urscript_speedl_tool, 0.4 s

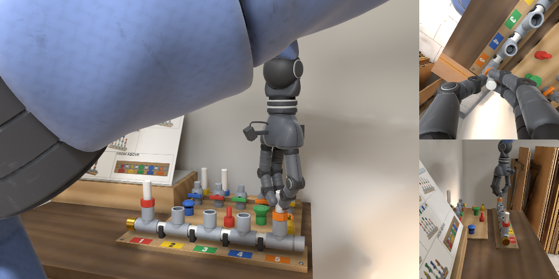R 148 215 657, 1 100 0, -31 0 95, 2, tips 0 -13 175, 15 7 175, -15 14 178. Camera 1168, 0 14 99, 100 1 0

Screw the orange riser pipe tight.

speedl(in_tool([-0.001, -0.001, 0.001, 0.00, 0.00, 0.06]), a=5)
rq_move(255)
set_thumb([0.000, 0.000, 0.000])
set_index([0.000, 0.003, 0.003])
set_middle([0.000, 0.000, 0.000])
